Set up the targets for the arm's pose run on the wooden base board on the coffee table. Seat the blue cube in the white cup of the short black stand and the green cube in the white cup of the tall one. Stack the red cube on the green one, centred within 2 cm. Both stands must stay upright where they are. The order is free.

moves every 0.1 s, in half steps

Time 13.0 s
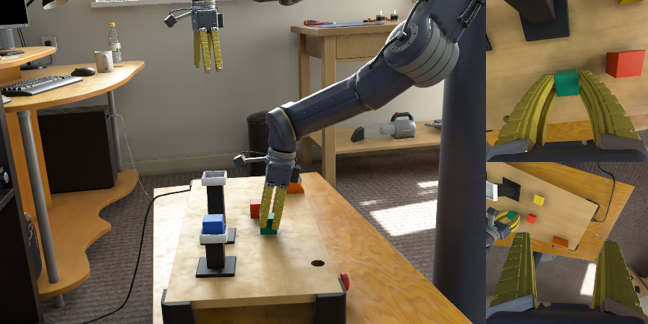C517 R474542601500600500473500596110e536488660 L508626534479598501503500600038e577527482

hold
hold
hold
L500490500
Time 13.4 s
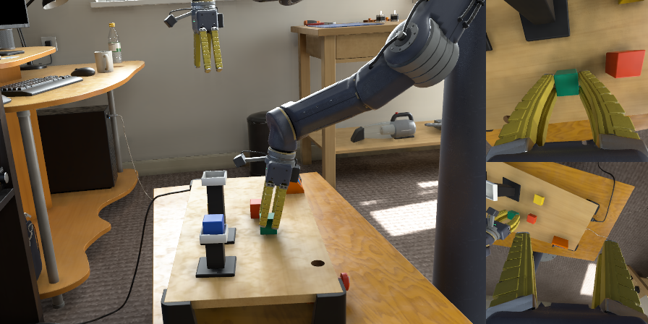C517 R474542601500600500473500596110e536488660 L508625534479598501503500600037e577527482

L498472500
L496442498
L494418499e493482457
L490402499e485476454
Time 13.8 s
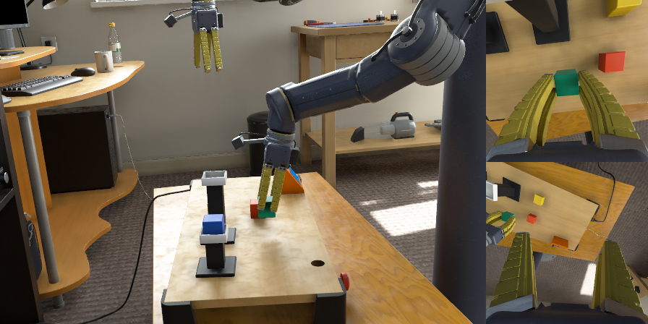C517 R474542601500600500473500596110e536488660 L508612534478598501503500600037e577525476

L482394498e478472461
L472392495e473468469
L463394492e465464476
L449400492
